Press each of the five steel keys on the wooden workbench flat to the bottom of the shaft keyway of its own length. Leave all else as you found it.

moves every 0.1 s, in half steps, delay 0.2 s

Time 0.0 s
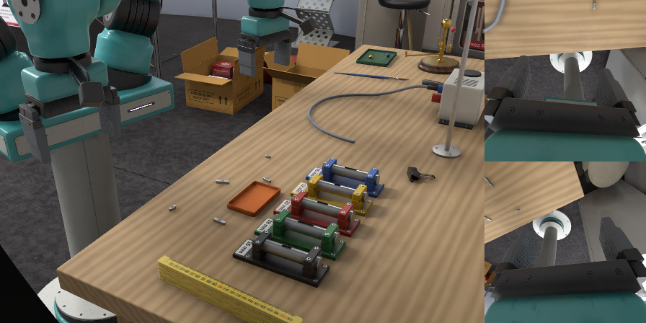C527 R442577411500600500428500431094 L511584519500600500429500430094

hold
R503504504498494499500 L505498504
R507510508497486496500 L509498509
R514520518496472494500 L520496519
R520530528495456493500 L532492531
R528540538492440489500 L545492544
R534548545492428485500 L556496554
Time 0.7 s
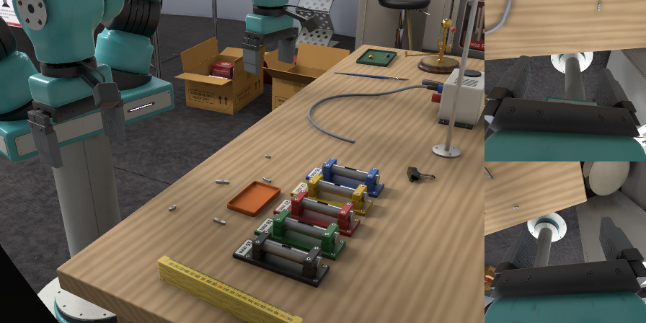C527 R445582414504600498444500417094 L515583523500600500429500430094

R538552550495424482500 L563498562
R537552552498424481500 L568504566
R537552552501424480500 L567506564
R534550552503424481500 L558506555
R533550552506424483500 L543506543
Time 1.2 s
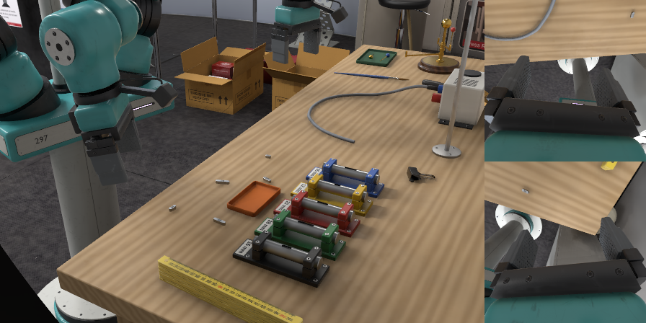C527 R455596428522598503512500401094 L532583540500600499429500430094

R533548552508426484500 L528504529
R532546549509430487500 L515502514
R527542544508436488500 L506500505
R519532534509450491500
R513522524507468495500
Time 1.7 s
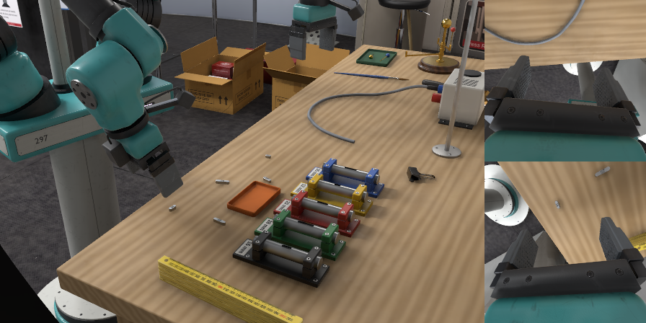C527 R463608441526594524568500427094 L539584547500600500429500430094

R506512514504482497500
hold
hold
R501506503500502500460
R504512506500502500460
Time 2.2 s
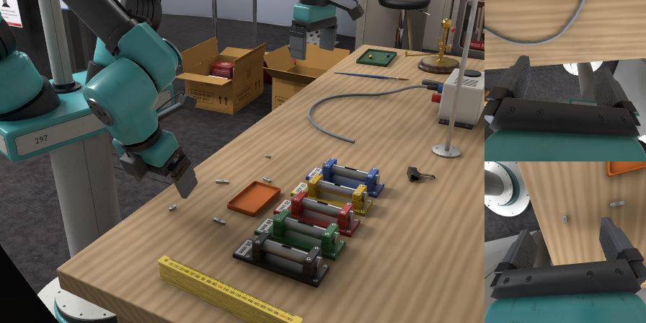C527 R465612445523591533582500443094 L539584547501600500429500430094

R506518510500502500460
R507520512500502500460
R509520513500504500460
R509520513500504500460
R508522515500504500463
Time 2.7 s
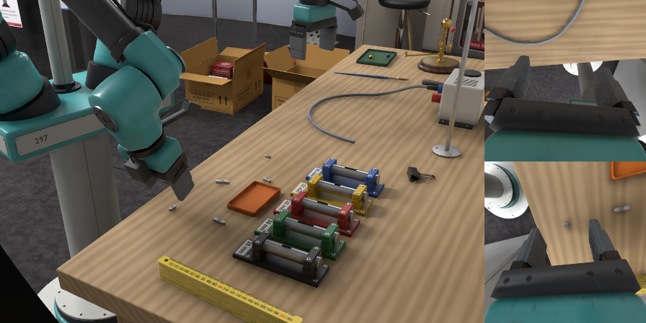C527 R467616448524591533581500442060 L539584547501600500429500430094

R508522515
R507522512500502500500
R506522510500502500500
R505520507500502500500
R503518504
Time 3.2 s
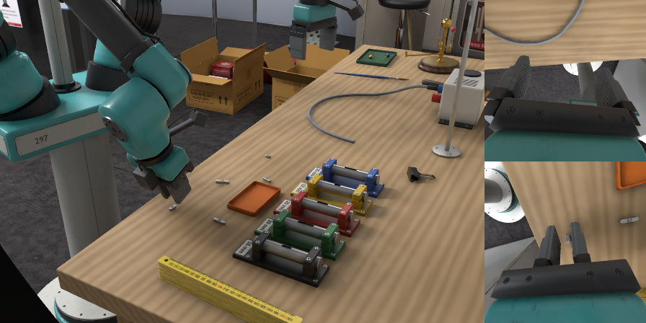C527 R469622451525591532580500439018 L539584547501600500429500430094

R500516500
R500516500
R500514500
R500512500
R500514500
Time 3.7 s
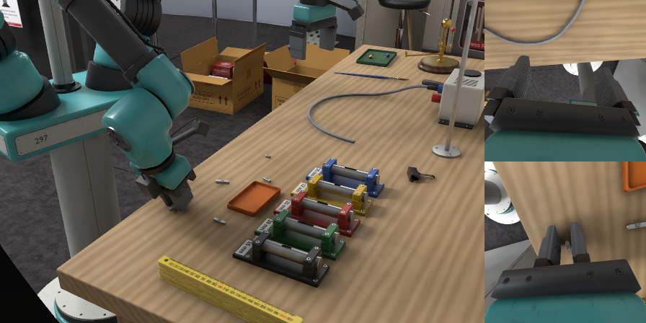C527 R469626452525591532579500439018 L539584547501600500429500430094

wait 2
R498504499
R499498497501500498496
R499496497
R498496499500500500500
hold
R500500500
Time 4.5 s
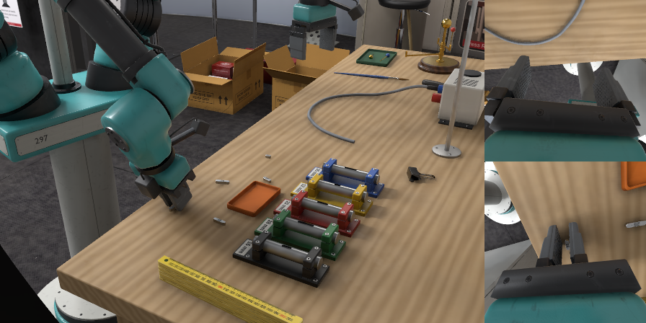C527 R469626452525591532579500439014 L539584547501600500429500430094

R500500500500500500485
hold
hold
hold
hold
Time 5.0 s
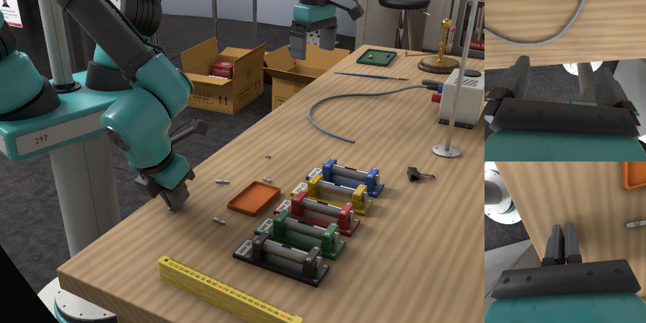C527 R469626452525591532579500439005 L539584547501600500429500430094

hold
R507494495500506500500
R515486487501512498500
R527474477499522497500
R535466468500532496500
R546458460500540496500
R554456453500548496500
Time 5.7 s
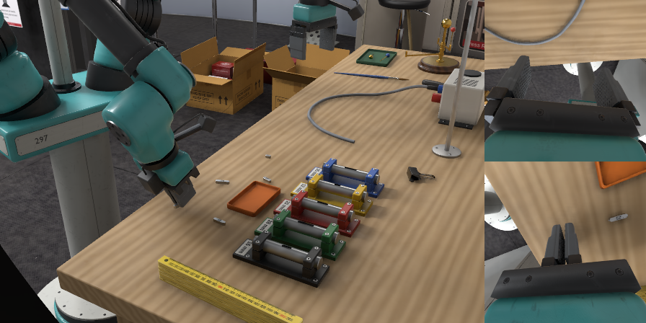C527 R473621448530591529570499429005 L539584547501600500429500430094

R565462445501554494500
R567474439499558493500
R568486438499560493500
R566492437497560492500
R559498444496554494500
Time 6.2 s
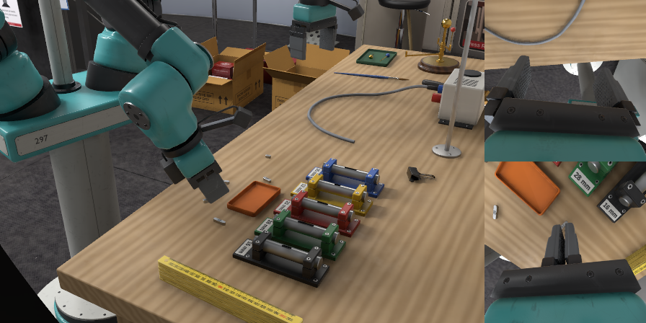C527 R490612433544589510528497404005 L539584547501600500429500430094

R549498455495546496500
R542500460495538496500
R539500461497536496500
R541502458497540496500
R547502454495544496500
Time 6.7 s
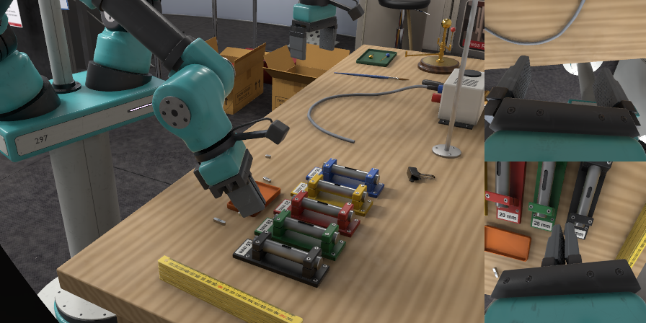C527 R504611420548587487484495402005 L539584547501600500429500430094

R543502457495540497500
R532500467495530497500
R519500478496520498500
R510500489
R504502497500502500500
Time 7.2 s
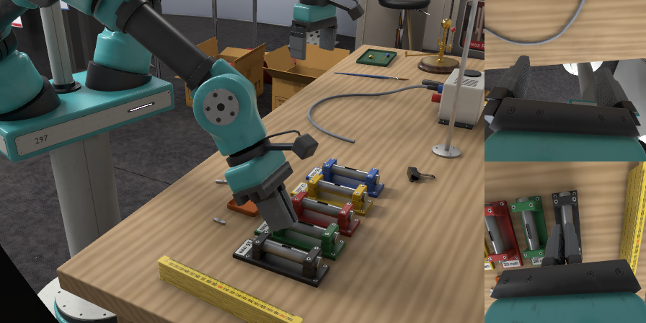C527 R514611409542585469451493413005 L539584547501600500429500430094

R500502500
hold
R501504498
R508512493
R512518488
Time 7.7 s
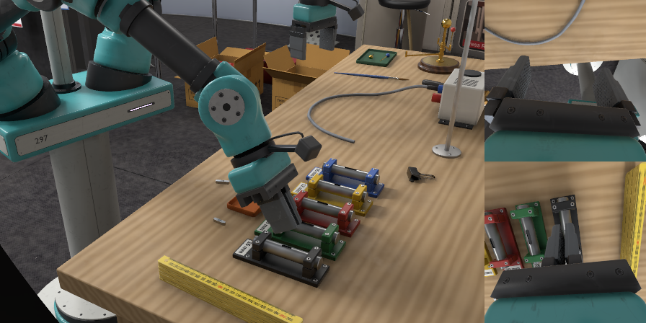C527 R515611408542585468449493414005 L539584547501600500429500430094

R516520486
R515518487503500499500
R508510493
R501506498
R500504500
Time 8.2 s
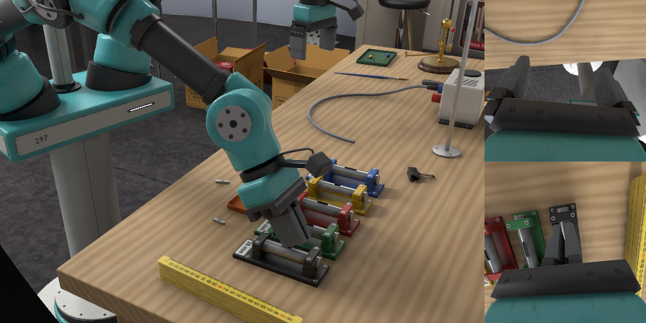C527 R518616405542585469449494414005 L539584547501600500429500430094

R500504500
R501504503
hold
R500504504
R498504504501500498500
R496502503503500499500
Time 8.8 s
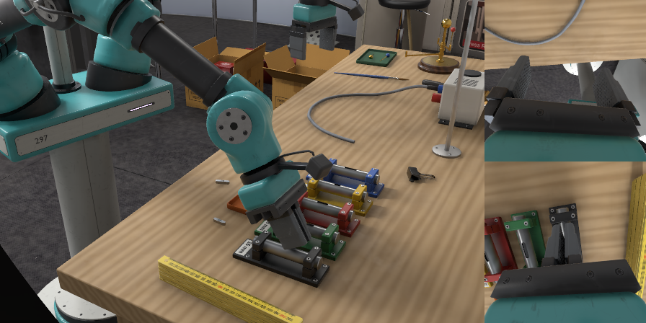C527 R518616406542585469449494414005 L539584547501600500429500430094

R496502503504500500500
R495502502506500501500
R495504502509500504500
R495506502512500512500 L500500500
R497506501514502516500
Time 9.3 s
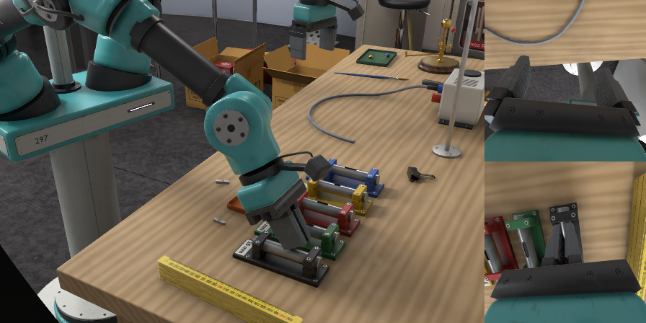C527 R518617406543585471449496414005 L539584547500600500429500430094

R497508501514502516500
R497508501512500512500
R497508501505500507500
R497508501
R497508501
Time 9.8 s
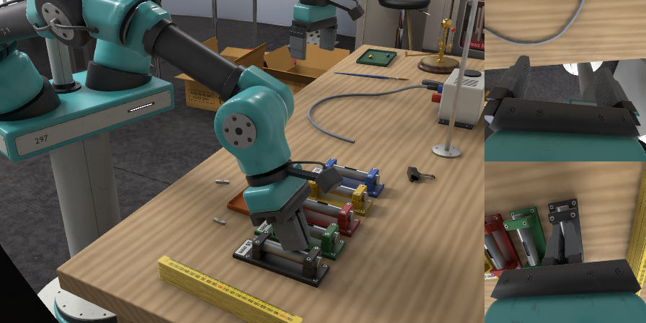C527 R518618406533592481449501414005 L539584547501600500429500430094

hold
hold
R497504501
R498502499500500500510
R498502499500500500508
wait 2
R500498500
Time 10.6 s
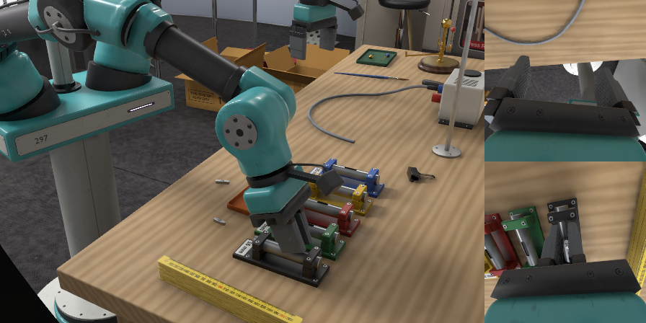C527 R518618406533592481449500414013 L539584547501600500429500430094

R500494500
R502490501
R503490499
R505492498
hold
hold
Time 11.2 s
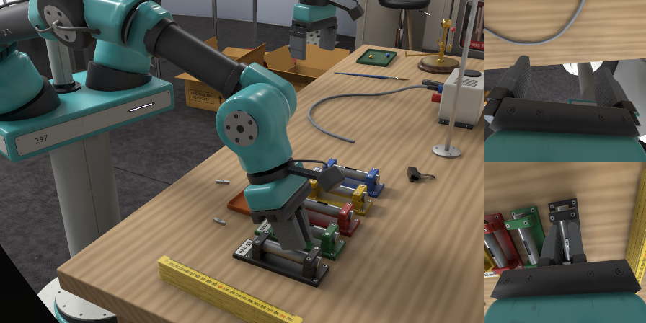C527 R518616406533593481449500414013 L539584547501600500429500430094

hold
R501500498500500500487
hold
hold
hold
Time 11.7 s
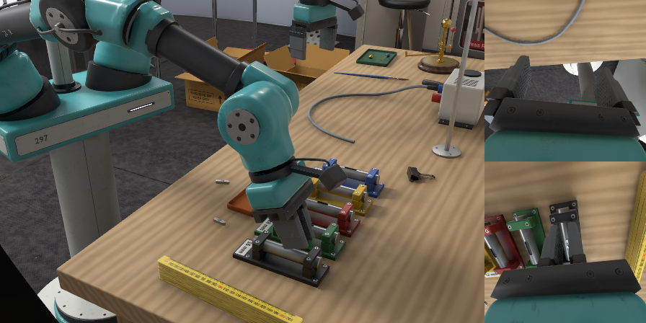C527 R519616405533593481449500414003 L539584547501600500429500430094

R500502500
R500508500
R500512500
R500514500
R500512500
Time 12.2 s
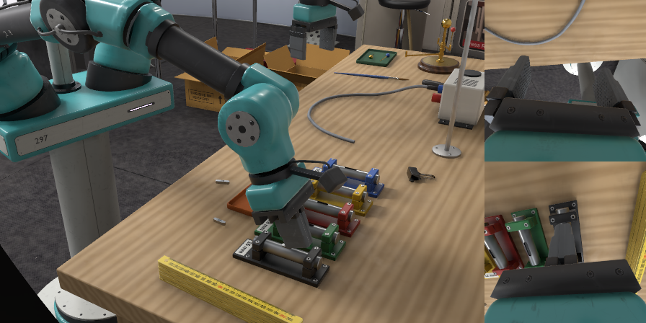C527 R519617405533593481449500414000 L539584547501600500429500430094

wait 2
R500496500
R499480502
R495478506
R486488515500502500500
R473492529
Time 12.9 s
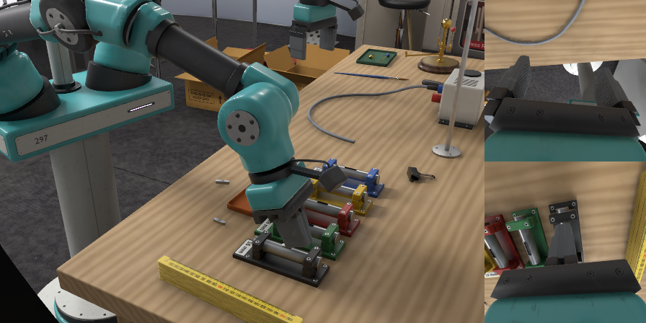C527 R519615405533593481449500414000 L539584547501600500429500430094

R459490542500504500500
R445492553500506500500
R435496564500504500518
R428500574500506500500
R425506577502506501500
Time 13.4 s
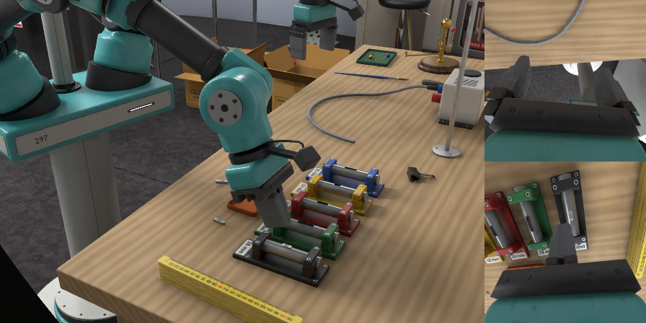C527 R510612415532592480446500416000 L539584547500600500429500430094

R427508571502506501500
R435508564502506501500
R454506549
R470506530
R485504513
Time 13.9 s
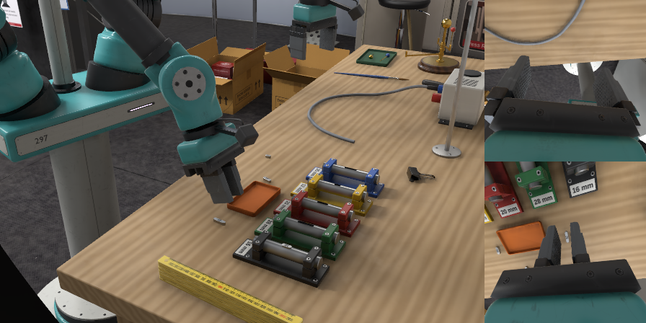C527 R491613434531593478441500419018 L539584547500600500429500430094

R496502503500502500500
hold
hold
R506512496
R513526491499498502500
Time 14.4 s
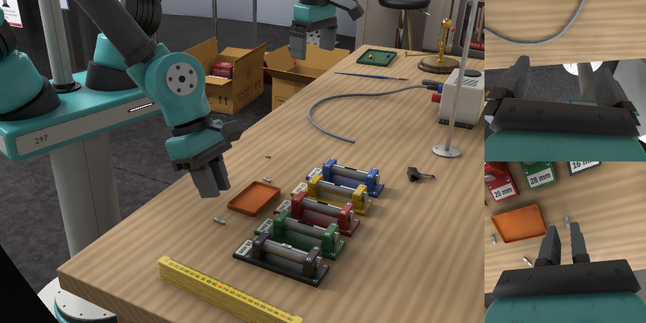C527 R487614438530593478440500420018 L539584547500600500429500430094

R519538485
R522546482500498500500
R516544486
R508532493
R504522497
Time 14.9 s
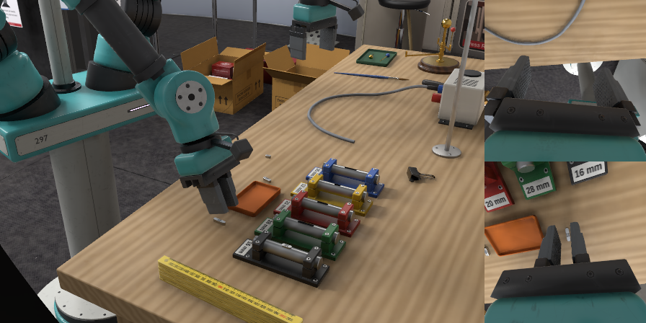C527 R491622435530593478442500419018 L539584547501600500429500430094

R501514498
hold
hold
R500502500
R500498500500500500496
R498496499
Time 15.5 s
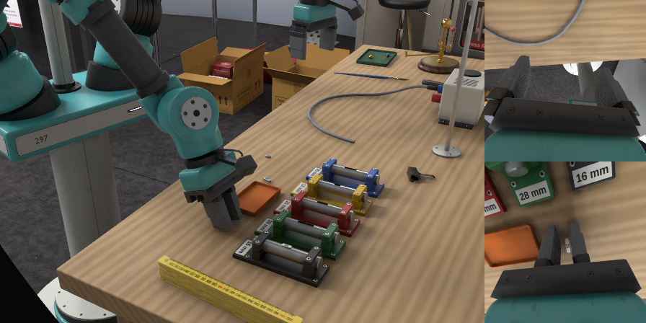C527 R492626434530593478442500419018 L539584547501600500429500430094

hold
R500498500
R502500501500500500486
hold
hold
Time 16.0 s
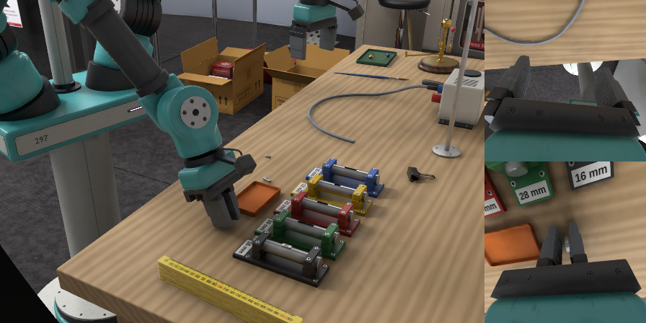C527 R492626434530593478442500419010 L539584547501600500429500430094

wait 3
R507494504
R517486511
R531478519498500499500
R544470524496498500500
R558462531
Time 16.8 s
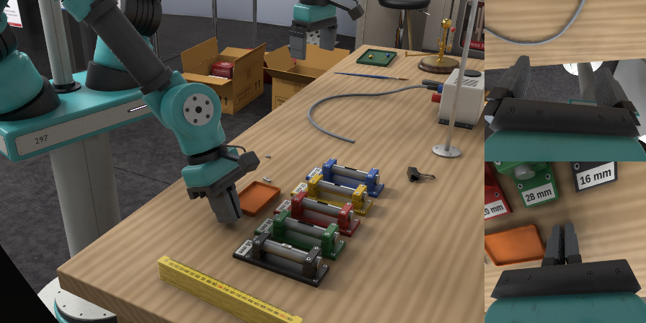C527 R494624435531593478442500419005 L539584547501600500429500430094

R568460538496498498500
R576468544496496498500
R585476546496496498500
R595486551495496497500
R603494557495496497500
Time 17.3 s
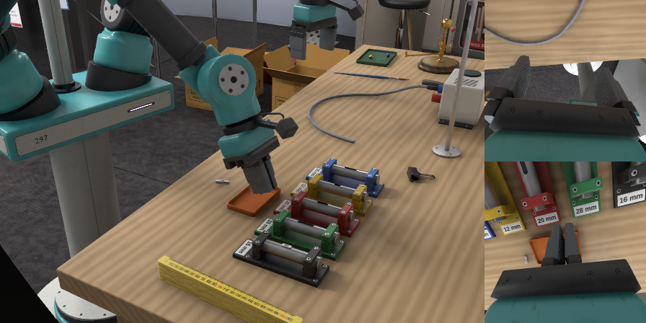C527 R510615445532592476444498417005 L539584547501600500429500430094

R605498558495496497500
R605498558493496496500
R593498550495496497500
R581500544495496497500
R557500530
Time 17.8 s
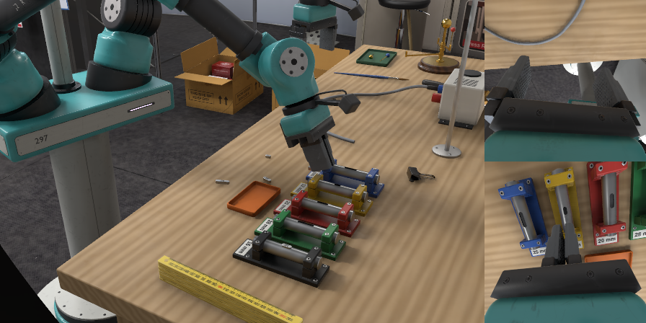C527 R538613460535590473447495416005 L539584547501600500429500430094

R535500519
R516498508
R505500503
hold
hold
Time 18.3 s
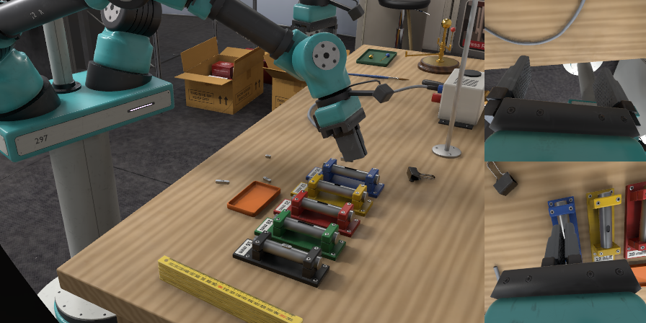C527 R552613467536589471448494415005 L539584547501600500429500430094

R504506495500498500500
R508512493
R511514492
R511512492498498499500
R506510496
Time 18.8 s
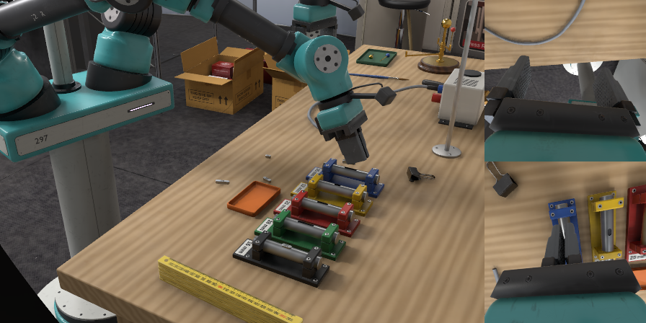C527 R553615467536589472449494414005 L539584547501600500429500430094

R503506499
R502502501
R502504501
hold
R501504503
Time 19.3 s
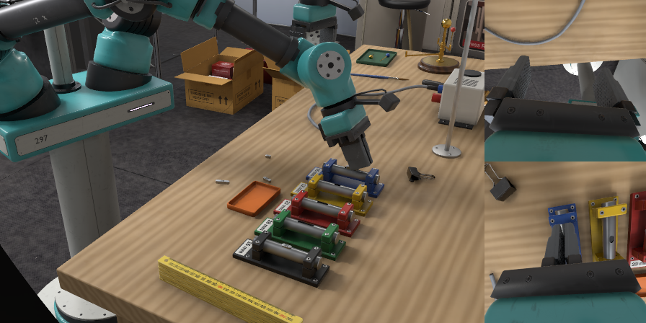C527 R554617466537588472450493414005 L539584547501600500429500430094

hold
R500504504503500499500
R498504504
R496502503504500497500
R496502505507500499500
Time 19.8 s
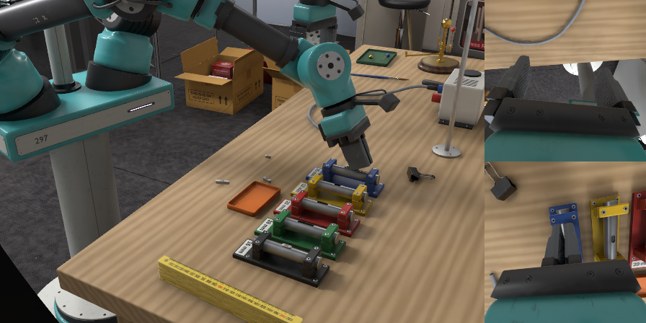C527 R554617466537589472450494414005 L539584547501600500429500430094

R496504503508500502500
R498504499508500506500
R500506500511502510500
R501506498510502512500
R501506498509500509500
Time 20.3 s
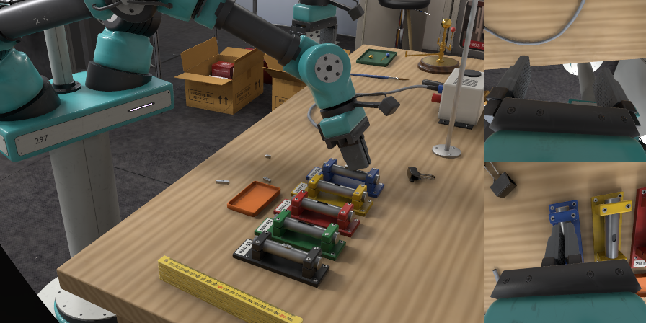C527 R554617466534592479449499414005 L539584547501600500429500430094

R501506498505500504500
R501508498
hold
hold
R501502498497500496500
R500496500495500493500
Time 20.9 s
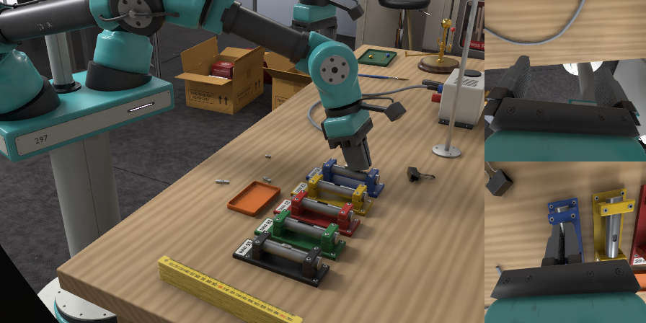C527 R554618466530594483449501414005 L539584547501600500429500430094

R500490500495500491500
R500486500495500491500
hold
R500496500
hold
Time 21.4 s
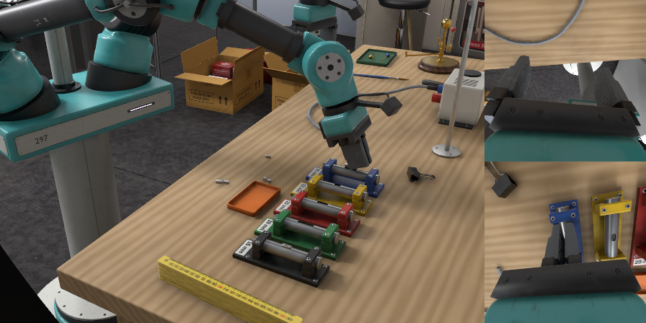C527 R554616466535591479449500414005 L539584547500600500429500430094

hold
R500502500501500503504
R500504500503500504500
R498506499504500506500
R499506497504500506500
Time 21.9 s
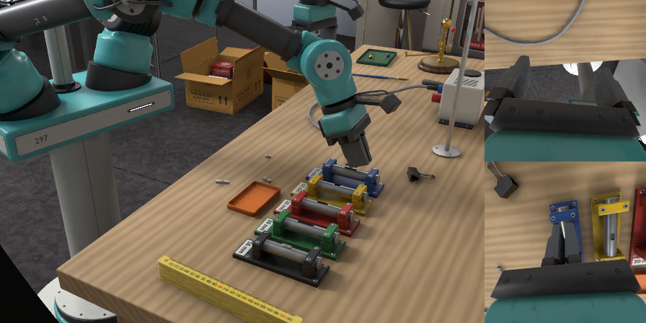C527 R554616466535591479449500414005 L539584547501600500429500430094

R501508498
R500508500
R500508500
R501510498
hold
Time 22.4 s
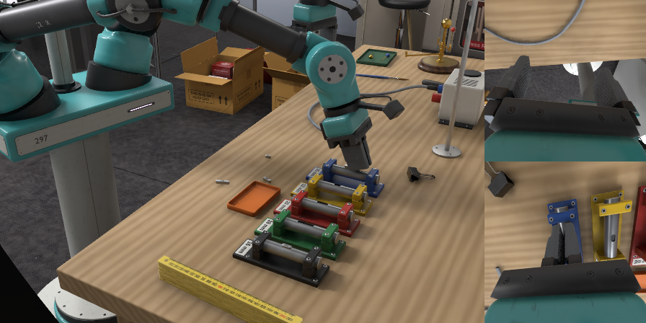C527 R554617466532593481449500414005 L539584547501600500429500430094

hold
R504500497487500496490
R504492500478498491500
R504492502484498492500
R502498501
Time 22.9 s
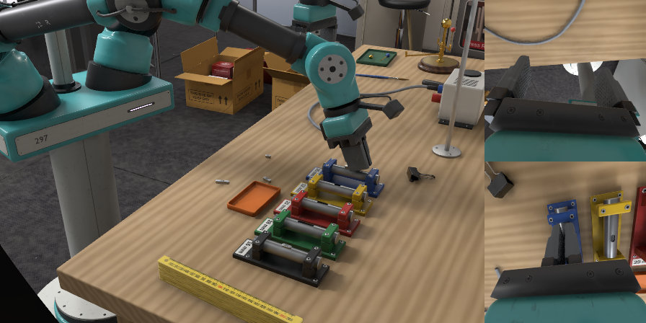C527 R554617465534591476449496414005 L539584547500600500429500430094

R500504500
R499504502
hold
R501502503
R500502504501500498500
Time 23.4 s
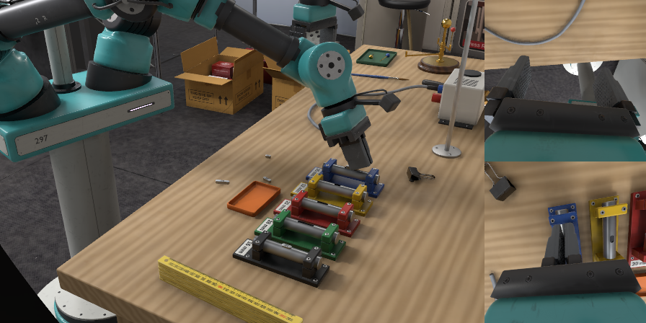C527 R554617466536589472450493414005 L539584547501600500429500430094

hold
R498502504503500499500
R496502503505500498500
R496502505507500499500
R496502503506500501500
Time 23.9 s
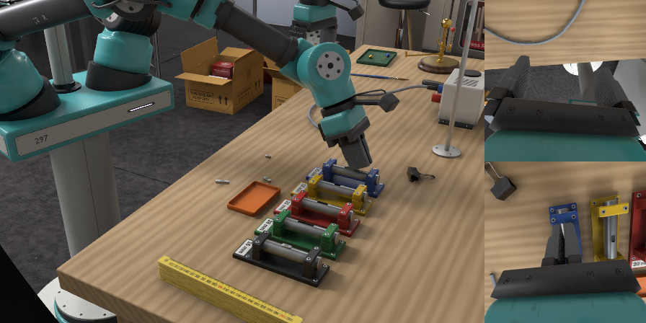C527 R554617466537589472450494414005 L539584547501600500429500430094

R498502499508500506500
R498504499511500510500
R500504500510502512500
R500506500508502511500
R500506500
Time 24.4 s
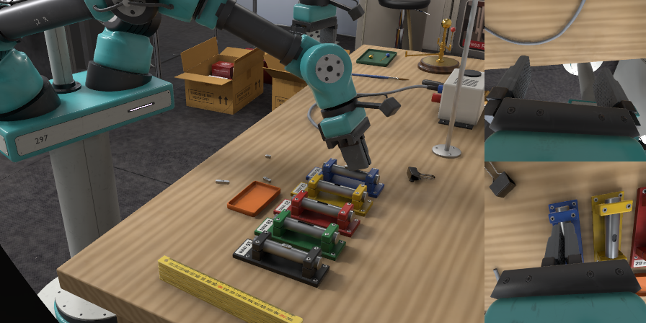C527 R554617466535591479450499414005 L539584547501600500429500430094

R500508500502500501500
hold
hold
R501502498499500497500
R500496500496500494500
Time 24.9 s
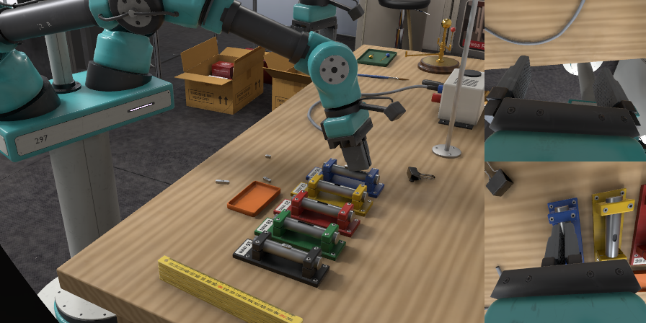C527 R554618466530594482449500414005 L539584547501600500429500430094

R500490500495500491500
R500486500495500491500
hold
R500496500
hold
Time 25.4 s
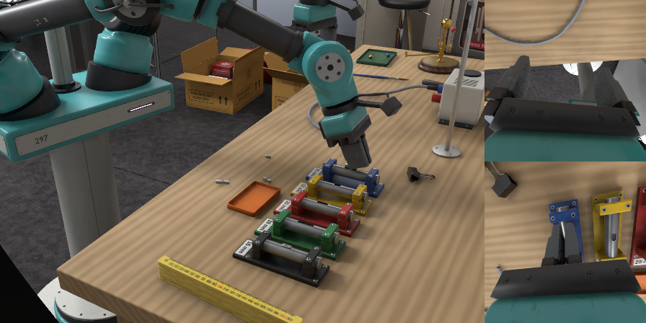C527 R554616466535591480449501414005 L539584547500600500429500430094

hold
R500502500501500503504
R501504498502500505500
R501506498502500505500
R498506499502500505500
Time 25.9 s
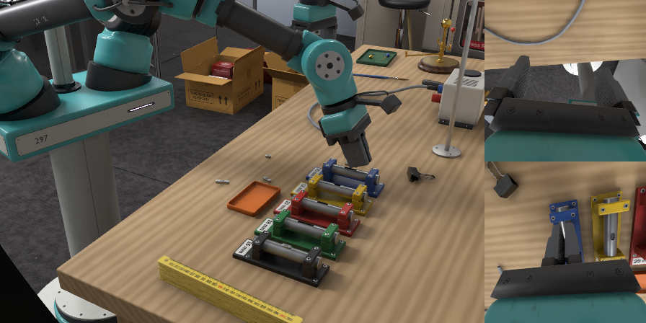C527 R554616466535592480449500414005 L539584547501600500429500430094

R498506499503500504500
R501508498
R501508498
R500508500
hold
